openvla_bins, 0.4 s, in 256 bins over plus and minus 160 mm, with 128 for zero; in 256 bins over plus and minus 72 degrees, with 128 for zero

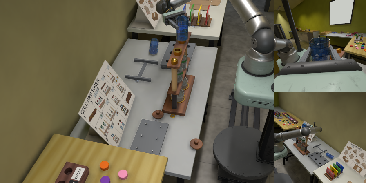R 228 -331 1507, 39 60 -70, -92 31 -24, 60. Camera 1217, -8 -74 -67

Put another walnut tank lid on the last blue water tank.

129 129 129 128 128 128 176
